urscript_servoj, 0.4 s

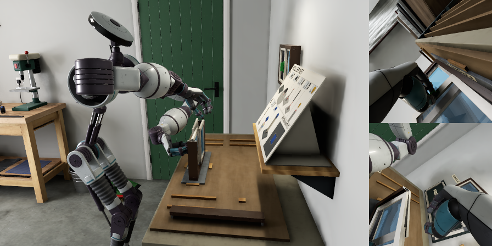R joints 134 62 -115 140 -136 38 -147, 579 -91 298, 48 3 -88, 41 88 26, 28, tips 21 34 153, 30 82 154, 5 83 154. L joints 88 26 -121 129 -48 -72 -1, 507 -137 130, 98 -14 16, 10 97 22, 2, tips 22 -45 152, 29 -69 154, 6 -66 154. Torso joints 489. Base. Camera 731 -1445 653, -18 94 -28, 98 17 -4
servoj([2.3412, 1.0885, -2.0007, 2.4396, -2.3712, 0.6634, -2.5654]) # right
rq_move(194) # right
set_thumb([0.021, 0.034, 0.153]) # right
set_index([0.030, 0.082, 0.154]) # right
set_middle([0.005, 0.083, 0.154]) # right
servoj([1.5383, 0.4533, -2.1054, 2.2599, -0.8407, -1.2579, -0.0144]) # left
rq_move(251) # left
set_thumb([0.022, -0.045, 0.152]) # left
set_index([0.029, -0.069, 0.154]) # left
set_middle([0.006, -0.066, 0.154]) # left
set_torso([0.489])
set_base([0.000, 0.000, 0.0000])

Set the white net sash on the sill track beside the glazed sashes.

rq_move(193) # right
servoj([1.5349, 0.4620, -2.1131, 2.2575, -0.8536, -1.2551, -0.0188]) # left
rq_move(255) # left
set_thumb([0.021, -0.068, 0.143]) # left
set_index([0.029, -0.053, 0.147]) # left
set_middle([0.006, -0.057, 0.150]) # left
set_base([0.000, 0.000, 0.0002])
